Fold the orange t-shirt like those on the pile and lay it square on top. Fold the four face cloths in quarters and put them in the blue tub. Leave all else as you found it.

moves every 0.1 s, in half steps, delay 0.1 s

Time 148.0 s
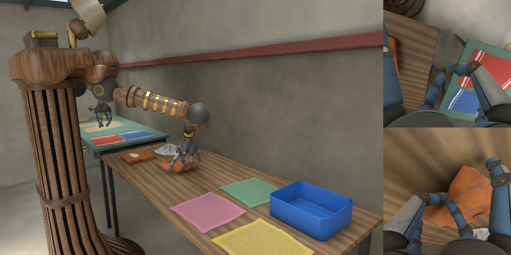C512 R487652642486597519442476578000t500489677i616500677m500507674r384500677e509552531 L318605762500600500401500489016t500518679i646500657m500482679r354500658e243488707

R496464505
R495464506
R493464505
R495466506
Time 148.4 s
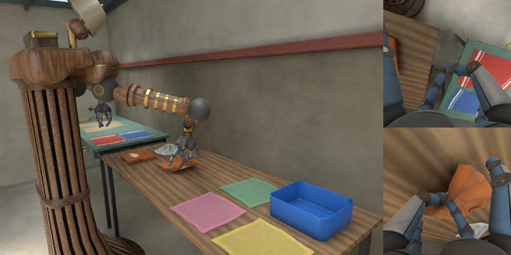C512 R486645644486597519442476578000t500489677i616500677m500507674r384500677e510547531 L318605762500600500401500489016t500518679i646500657m500482679r354500658e243488707

R494468508
R491472509
R492474507
R493478505e505484509
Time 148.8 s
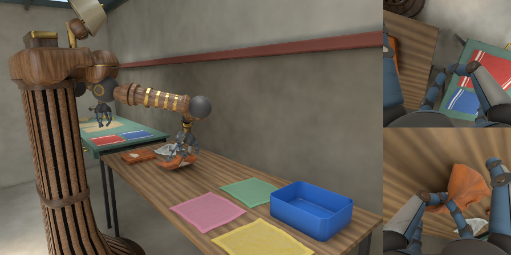C512 R485638646486597519442476578000t500489677i616500677m500507674r384500677e511544533 L318605762500600500401500489016t500518679i646500657m500482679r354500658e243488707

R496484505e504486506
R496492503e502494505
hold
hold
